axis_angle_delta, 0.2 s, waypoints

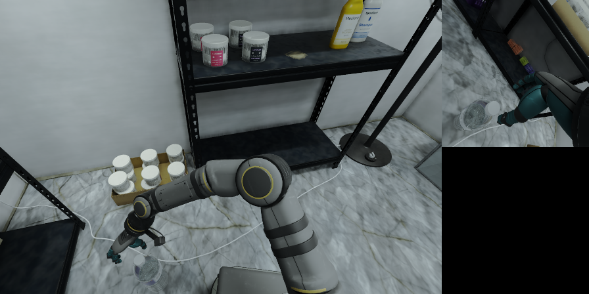R 191 459 376, 0 0 -100, -57 82 0, 62, tips 13 2 105, 18 76 106, 3 77 105. Base. Head 7 46. Camera 20 168 1041, 70 8 -71, 11 -99 0

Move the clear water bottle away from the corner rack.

position: 0.1 -0.3 -5.9; gripper: 6.2; thumb: 0.0 0.0 0.0; index: 0.0 0.0 0.0; middle: 0.0 0.1 0.0
base: 0.1 -0.1 -0.1
